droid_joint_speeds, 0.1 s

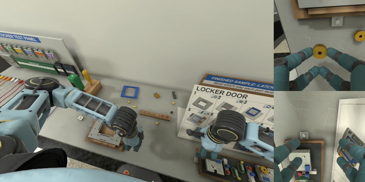R joints 50 69 -72 138 64 -93 68, 310 -235 89, -1 -10 -100, 100 0 -1, 64, tips 19 -40 131, 19 40 131, -19 40 131, -19 -39 131. L joints 67 42 -98 138 -120 78 95, 256 54 74, -1 -17 -99, 100 -7 0, 19, tips 19 18 131, 19 -17 131, -19 -6 130, -19 6 130. Torso joints 770. Base. Camera 127 17 615, 61 16 -77, 25 -97 0

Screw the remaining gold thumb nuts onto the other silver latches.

[0.18, -1.30, -0.18, -0.56, -0.11, -0.52, 0.61, 0.42, 0.000, 0.000, 0.000, 0.000, 0.000, 0.000, 0.000, 0.000, 0.000, 0.000, 0.000, 0.000, 0.10, 0.82, 0.18, -0.07, 0.25, -0.21, 0.01, 0.96, 0.000, 0.000, 0.000, 0.000, 0.000, 0.000, 0.000, 0.000, 0.000, 0.000, 0.000, 0.000, -0.004, 0.000, 0.000, 0.00]
